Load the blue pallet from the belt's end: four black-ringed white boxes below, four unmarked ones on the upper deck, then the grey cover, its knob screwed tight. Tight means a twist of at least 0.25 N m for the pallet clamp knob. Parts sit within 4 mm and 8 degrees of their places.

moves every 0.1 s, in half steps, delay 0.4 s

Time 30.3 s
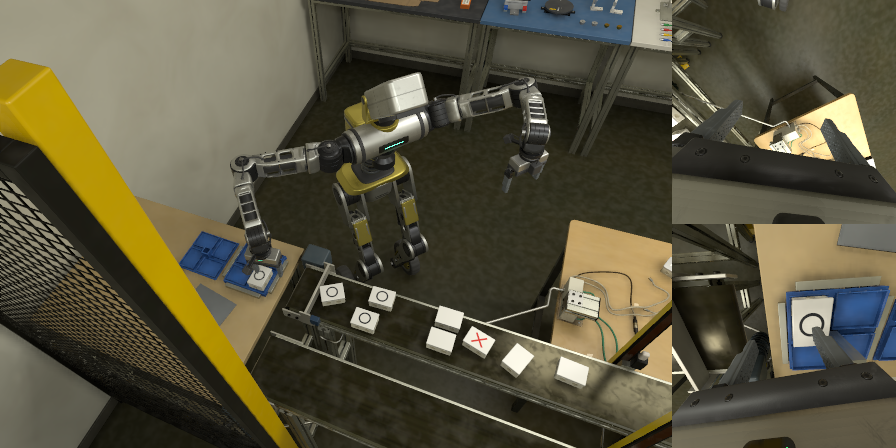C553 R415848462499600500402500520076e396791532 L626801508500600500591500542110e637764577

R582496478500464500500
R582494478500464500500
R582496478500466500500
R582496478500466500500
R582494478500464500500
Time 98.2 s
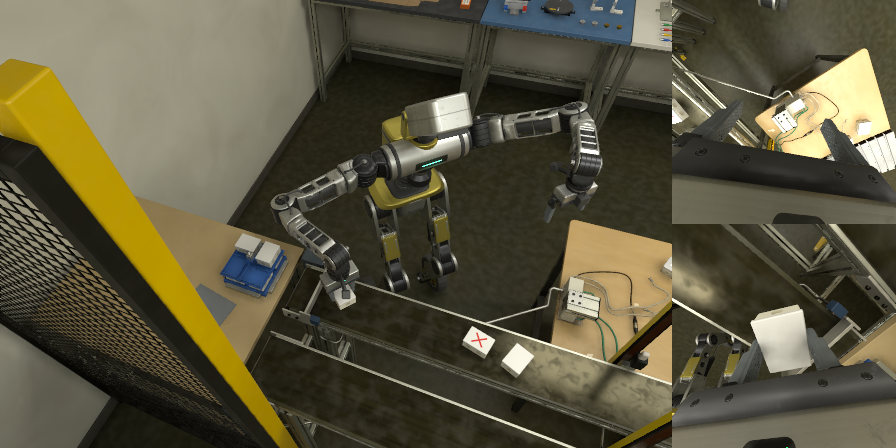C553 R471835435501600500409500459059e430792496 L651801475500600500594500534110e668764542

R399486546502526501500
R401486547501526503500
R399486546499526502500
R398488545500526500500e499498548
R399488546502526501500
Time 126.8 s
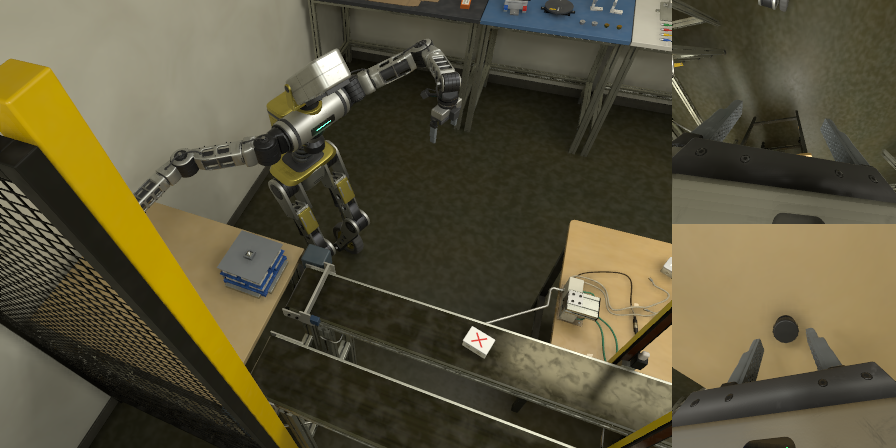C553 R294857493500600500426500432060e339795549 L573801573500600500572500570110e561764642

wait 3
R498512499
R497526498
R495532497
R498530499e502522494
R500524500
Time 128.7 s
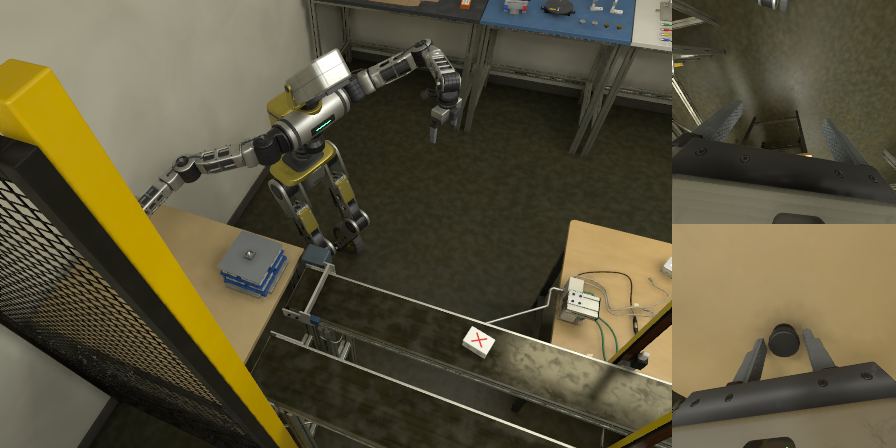C553 R293866493500600500426500432038e340800547 L573801573500600500572500570110e561764642

R510470499500498500490
R525440495500492500500
R553432492500482500500
R582440490501472498500
R597450488501468498500e499480540
R602460484499466497500
R605464484499464497500
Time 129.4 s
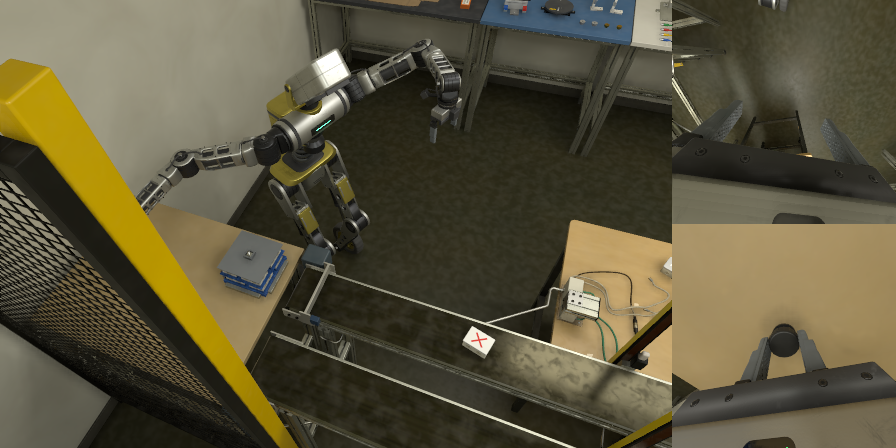C553 R297858492500600500430500429038e339797550 L573801573500600500572500570110e561764642

R607468485501464498500
R605468486500464500500e501492503
R607468485500464500500e500496493
R607470485501464498500e501492481
R608470483501464498500e500494471
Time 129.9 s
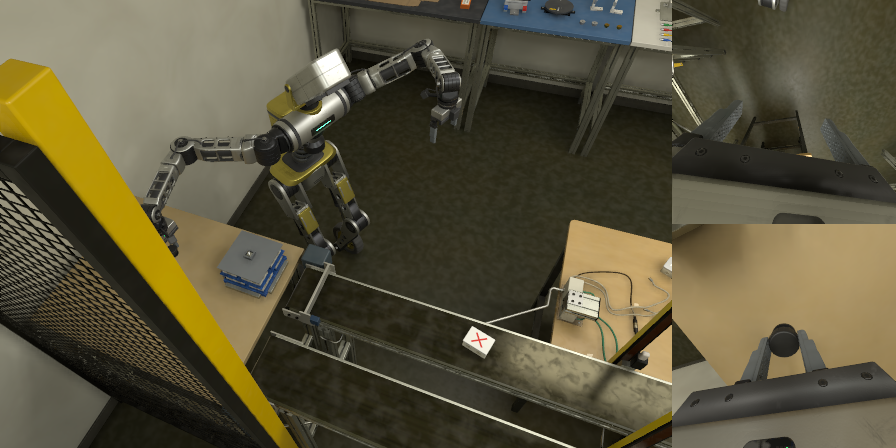C553 R324845489500600500456500410038e339790559 L573801573500600500572500570110e561764642

R608470483499464497500
R605470484499466497500
R604470485501466498500
R607470485500464500500e508500438
R607476485500464500500e514506425
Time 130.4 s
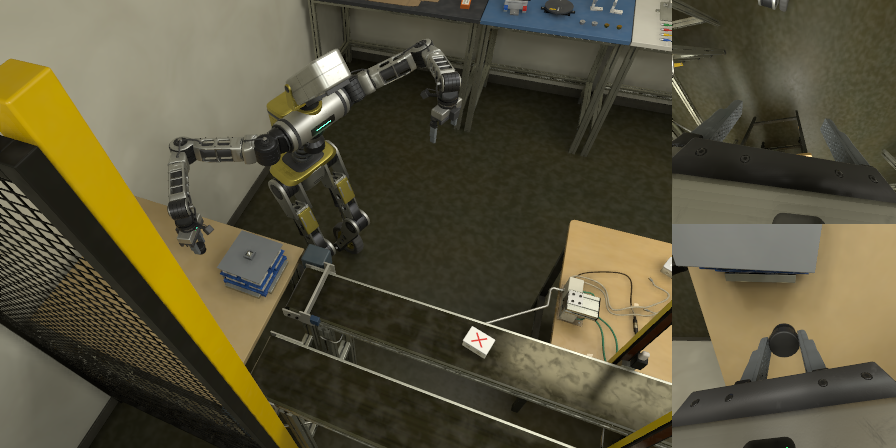C553 R357836484500600500492500400038e339787554 L573801573500600500572500570110e561764642

R604482485501464498500
R585498487501470498500
R563514492500478500500
R535512495
hold
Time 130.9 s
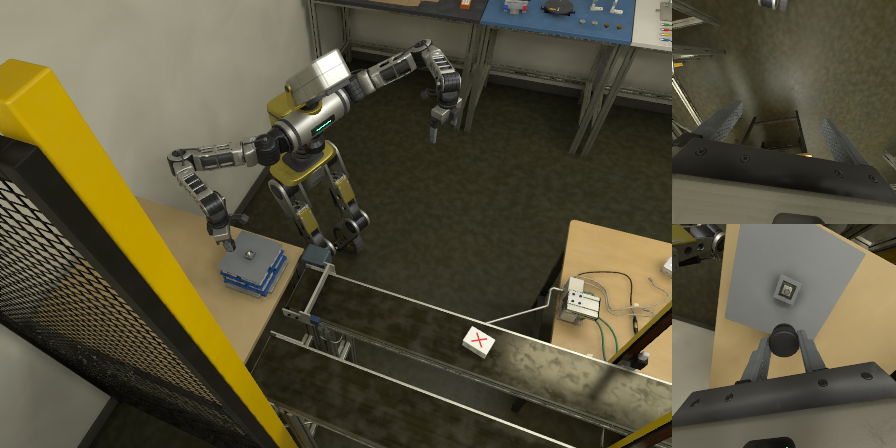C553 R383829481500600500522500403038e341787540 L573801573500600500572500570110e561764642

hold
hold
R497508501
R499516502
R500516500
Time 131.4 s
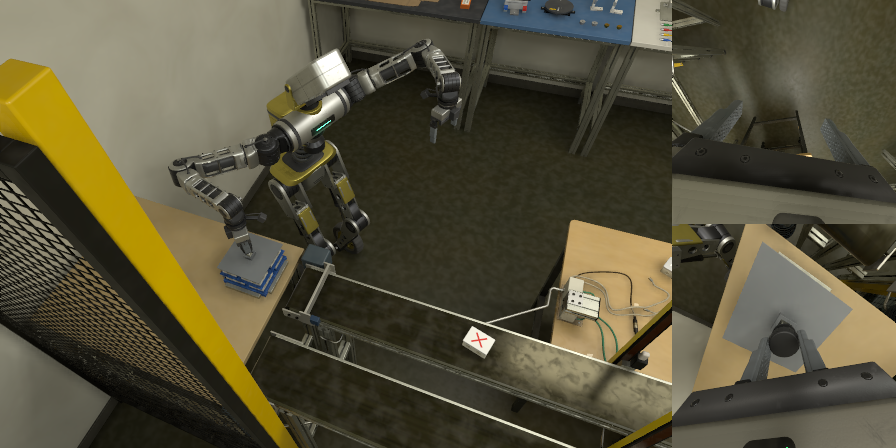C553 R395830479500600500535500406038e344787529 L573801573500600500572500570110e561764642

R500514500
R500514500
R500514500
R498512499
R498510499
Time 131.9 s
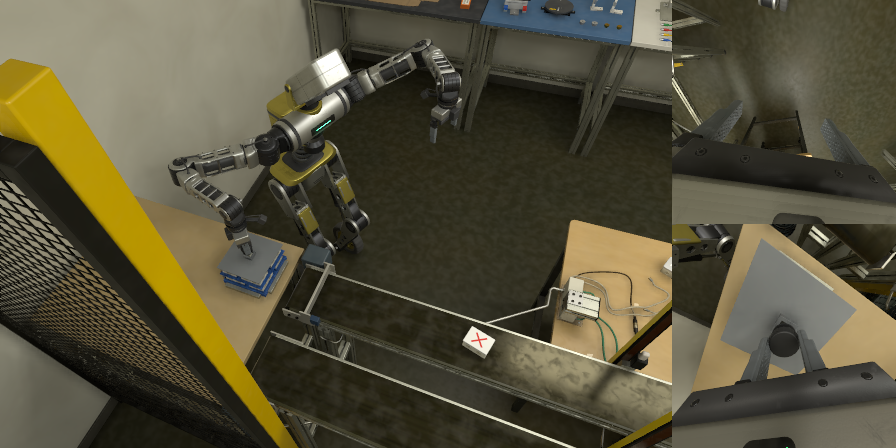C553 R394834479500600500535500406038e344786530 L573801573500600500572500570110e561764642

hold
hold
hold
R498504499500542500500
R498504499500588500500e499502502
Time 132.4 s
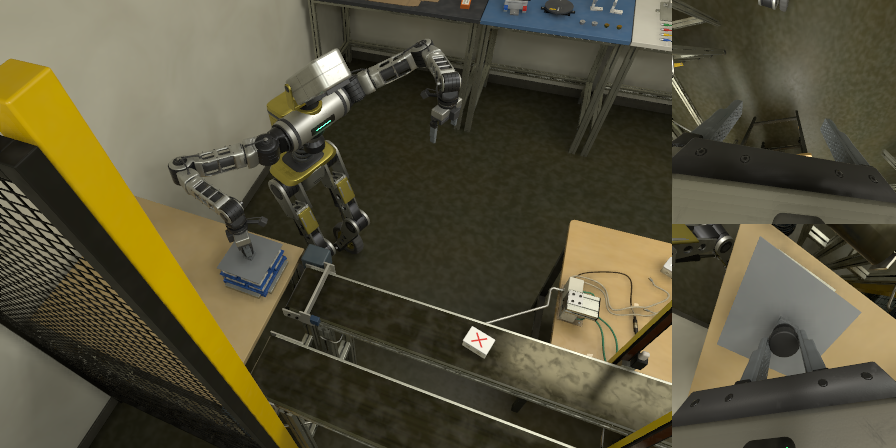C553 R394836479500600500535500406038e344786531 L573801573500600500572500570110e561764642

R498504499500604500500
R499504502500604500500
R499504502500604500500
R499504502500606500500e499500502
R499504502500606500500
R499504502500604500500
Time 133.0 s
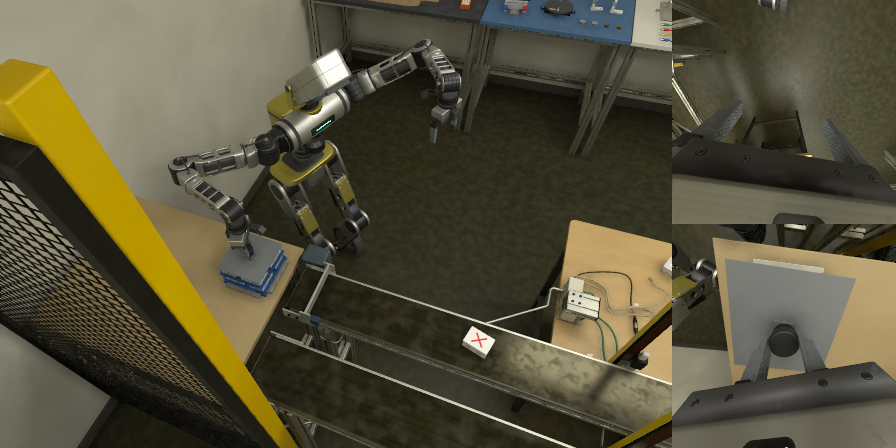C553 R394836479500600500475500403038e344785531 L573801573500600500572500570110e561764642

R499504502500606500500
R499504502501606498500e502496501
R501504503501604498500
R501504503501604498500e501496503
R501504503501606498500
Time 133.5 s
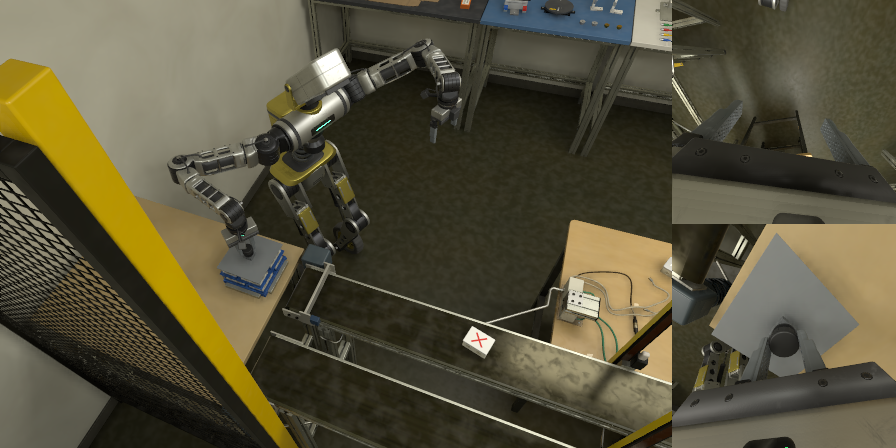C553 R394836479500600500405500468038e344784531 L573801573500600500572500570110e561764642

R501504503501606498500e498498503
R502504501501604498500
R502502501501604498500
R502502501500606500500
R502502501500606500500e499500502
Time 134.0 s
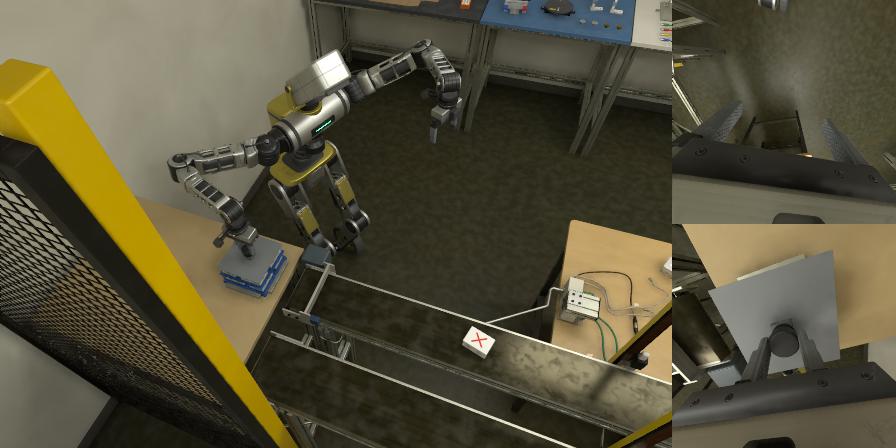C553 R394836479500600500416500554038e344783531 L573801573500600500572500570110e561764642

R502502501499604497500
R502502501498596499500
R503502499500560500500
R503502499500522500500
hold
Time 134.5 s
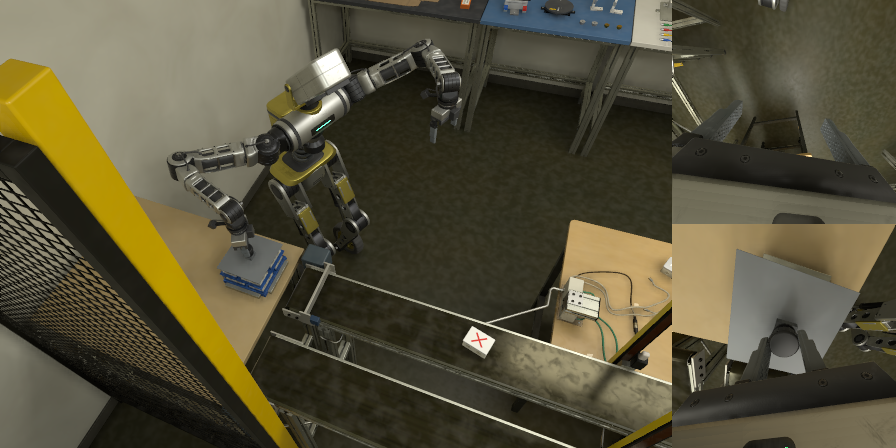C553 R394836479500600500509500600038e344781531 L573801573500600500572500570110e561764642

hold
R503502499500500500510
hold
R500502500
hold
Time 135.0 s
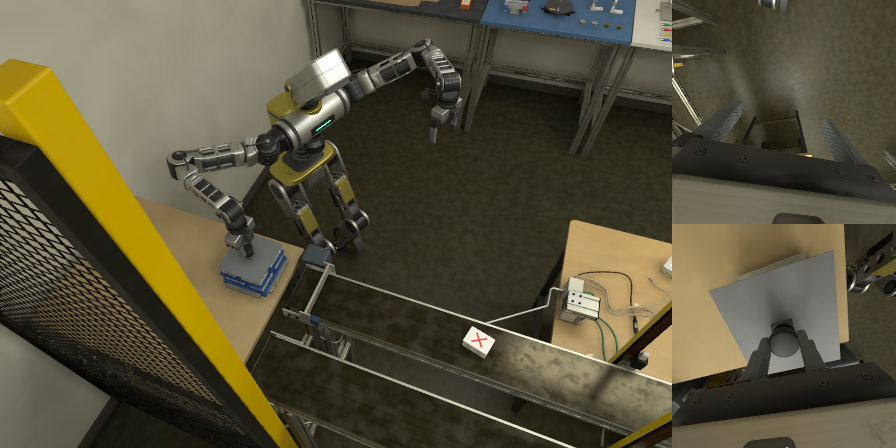C553 R394836479500600500545500589038e345780531 L573801573500600500572500570110e561764642

R500500500500492500500
R500500500500454500500
R500500500500416500500e497512501
R500500500498400499500
R500500500500396500500
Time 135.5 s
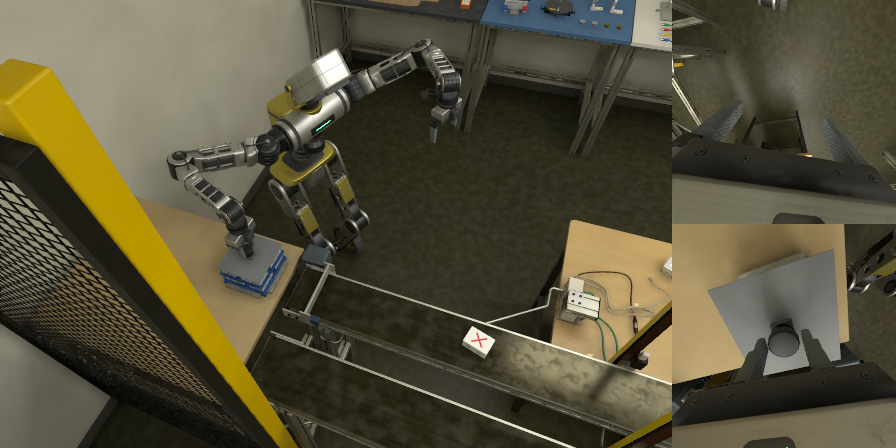C553 R394837479500600500545500589048e345780531 L573801573500600500572500570110e561764642

R500500500500396500500
R500500500500396500500e497512501
R500500500500396500500
R500500500500394500500
R500500500500394500500
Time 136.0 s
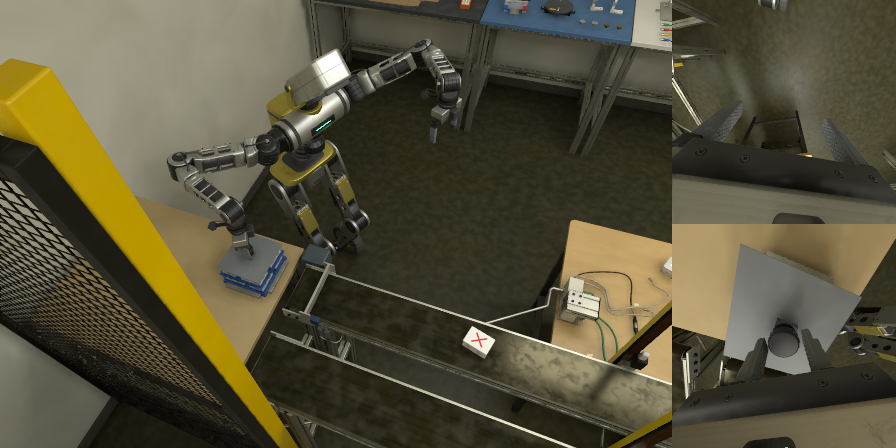C553 R394837479500600500464500593048e344782531 L573801573500600500572500570110e561764642

R500500500500396500500e498510499
R500500500500396500500
R500500500498396499500
R500500500500396500500
R500500500500396500500e501506498
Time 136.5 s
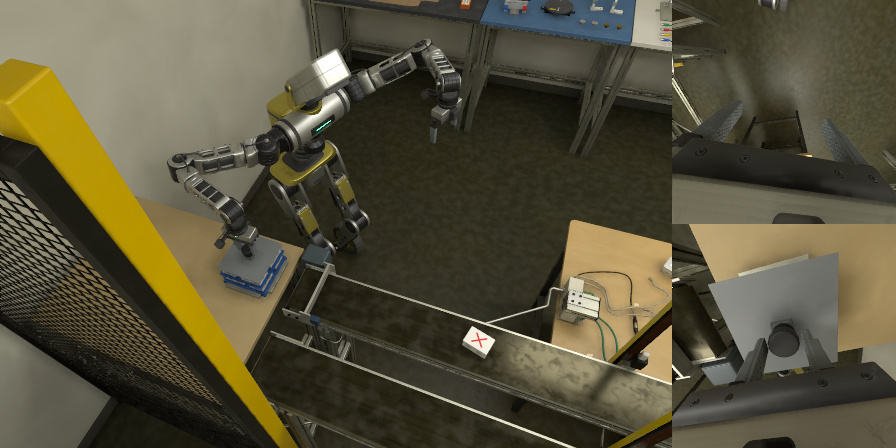C553 R394837479500600500405500530048e344783531 L573801573500600500572500570110e561764642

R500500500500396500500
R500500500500396500500e498512499
R500500500500396500500
R500500500500396500500
R500500500500396500500
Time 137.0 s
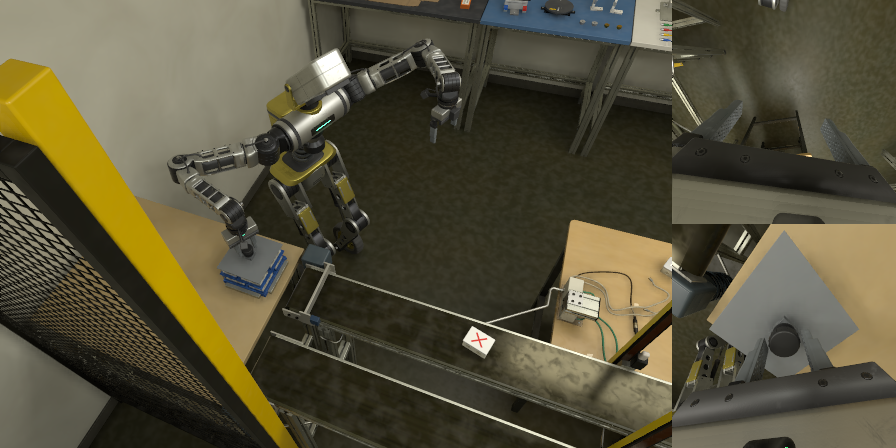C553 R394837479500600500430500429048e344785531 L573801573500600500572500570110e561764642

R500500500500396500500e500506500
R500500500500396500500
R500500500500394500500
R500500500500394500500e497510501
R500500500500396500500
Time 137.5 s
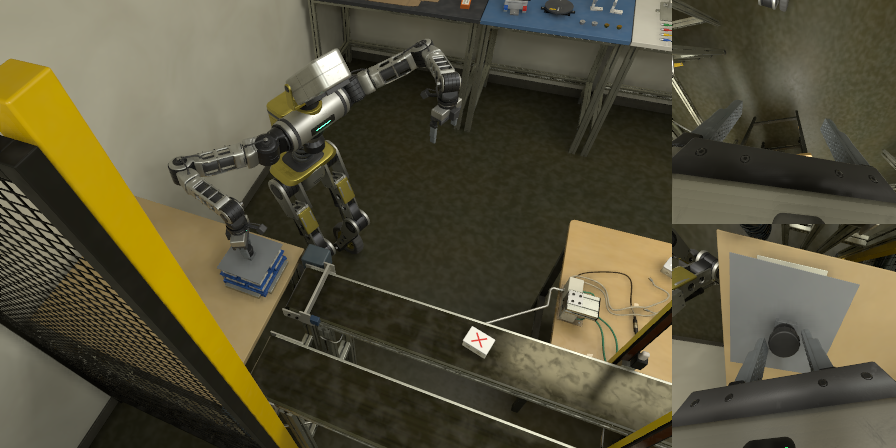C553 R394837479500600500521500402048e344786531 L573801573500600500572500570110e561764642

R500500500500396500500
R500500500500402500500
R500500500500440500500
R500500500500480500500
hold
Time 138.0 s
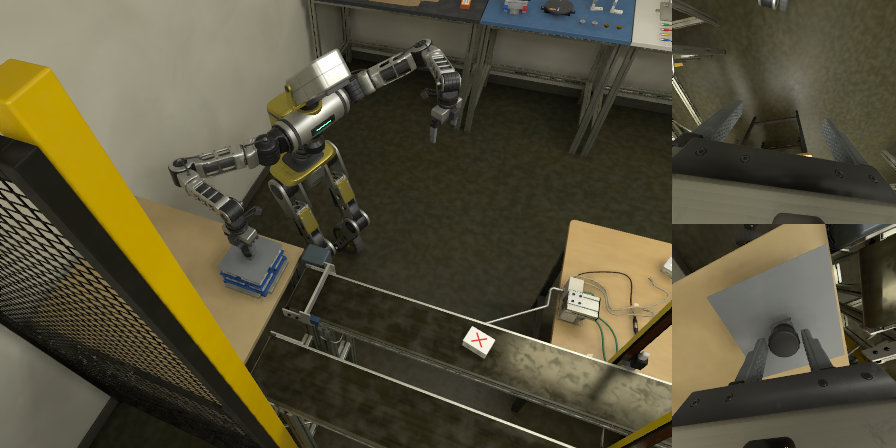C553 R394837479500600500594500465048e344788531 L573801573500600500572500570110e561764642

hold
R500500500500500500484
hold
hold
hold
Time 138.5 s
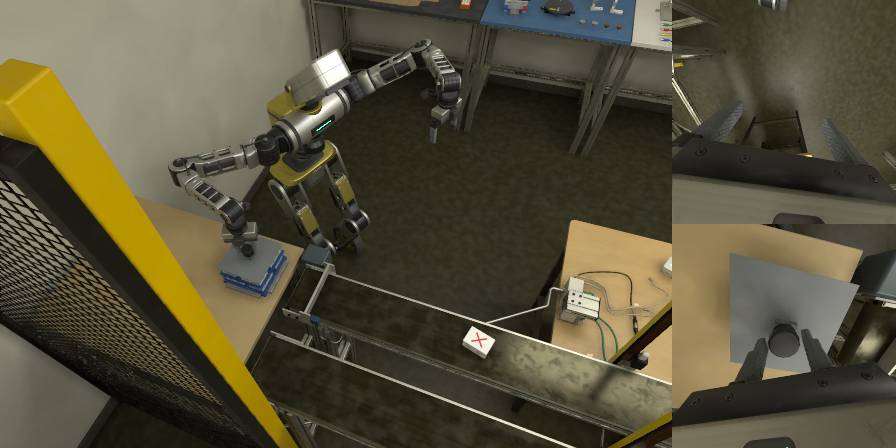C553 R394837479500600500600500502048e344788531 L573801573500600500572500570110e561764642

R500500500500508500492
R500500500500546500500e501502498
R500500500500584500500
R500500500500600500500e500498500
R500500500500604500500
R500500500500606500500e501500498
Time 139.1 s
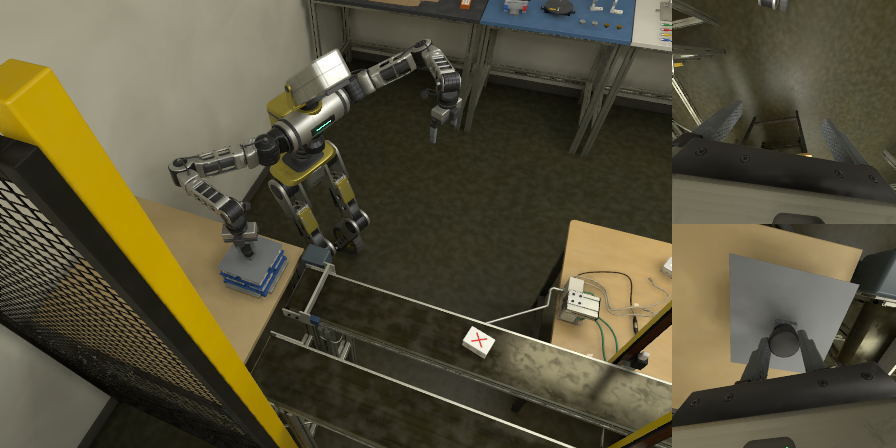C553 R394837479500600500600500495038e344788531 L573801573500600500572500570110e561764642

R500500500500606500500
R500500500500604500500
R500500500500604500500
R500500500500606500500e499500502
R500500500500606500500
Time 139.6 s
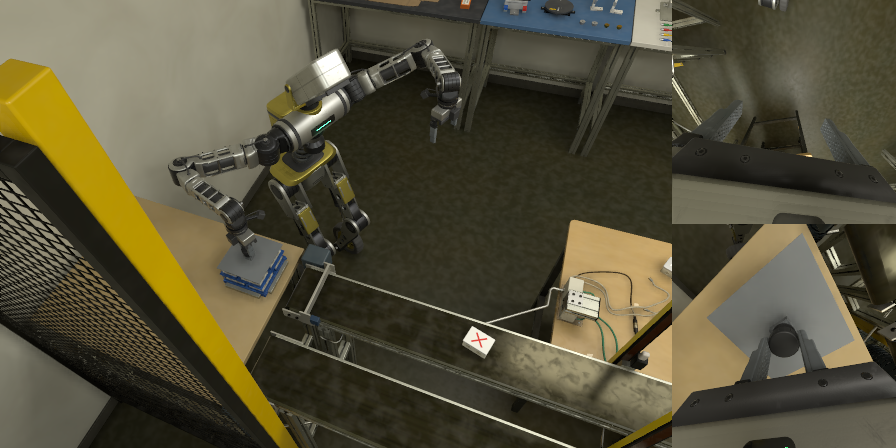C553 R394837479500600500561500421038e344787531 L573801573500600500572500570110e561764642

R500500500500604500500
R500500500500604500500e499496502
R500500500500606500500
R500500500500606500500
R500500500500606500500e499498502
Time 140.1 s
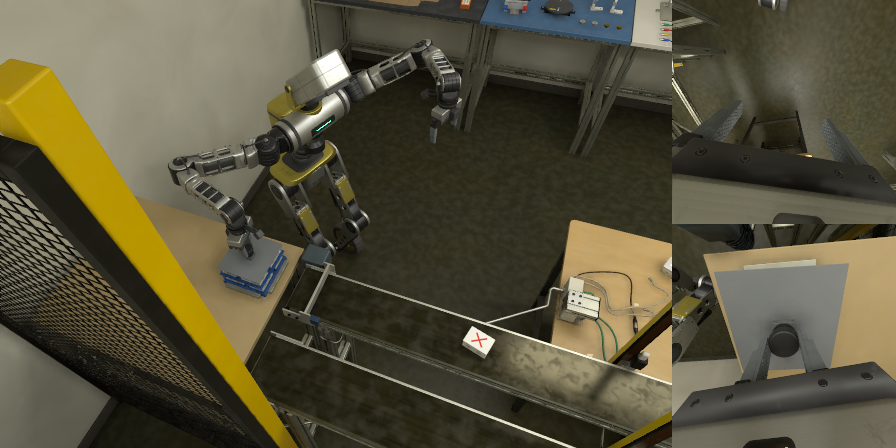C553 R394837479500600500466500406038e344786531 L573801573500600500572500570110e561764642

R499500502500604500500
R500498500500604500500
R500498500500606500500
R502498501500606500500e499498502
R502498501500604500500
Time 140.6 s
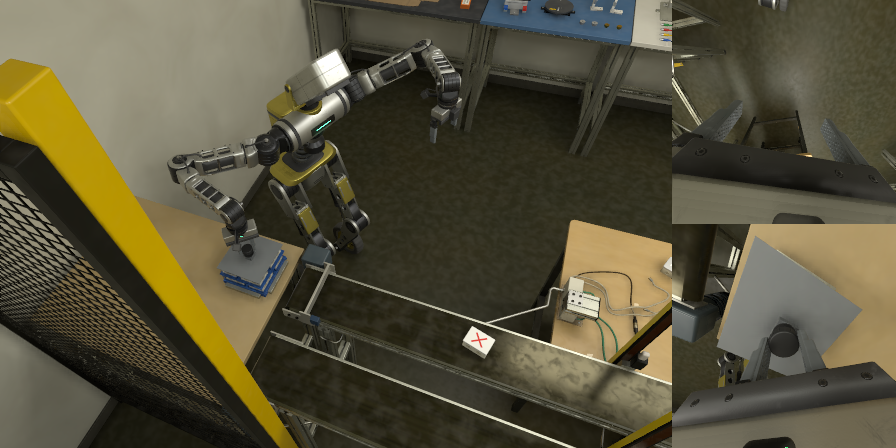C553 R394837479500600500401500488038e344784531 L573801573500600500572500570110e561764642

R502498501500604500500
R502498501500604500500e499496502
R502498501500604500500
R502498501500606500500
R502498501500606500500e502492501
